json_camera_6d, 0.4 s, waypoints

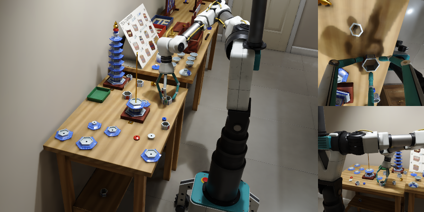R 43 -40 1782, 2 94 35, 76 21 -61, 57, tips 0 -35 200, 30 17 199, -30 17 200. Base. Camera 979, 6 -83 -55
{"arm": {"position": [0.043, -0.040, 1.782], "rotation": [0.644, -0.278, 0.712, 0.764, 0.208, -0.610], "gripper": 0.057, "thumb": [0.000, -0.035, 0.200], "index": [0.030, 0.017, 0.199], "middle": [-0.030, 0.017, 0.200]}, "base": [0.000, 0.000, 0.000]}

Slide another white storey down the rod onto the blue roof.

{"arm": {"position": [0.043, -0.040, 1.783], "rotation": [0.645, -0.278, 0.712, 0.764, 0.208, -0.611], "gripper": 0.033, "thumb": [0.000, -0.028, 0.200], "index": [0.027, 0.015, 0.199], "middle": [-0.026, 0.015, 0.200]}, "base": [0.000, 0.000, 0.000]}
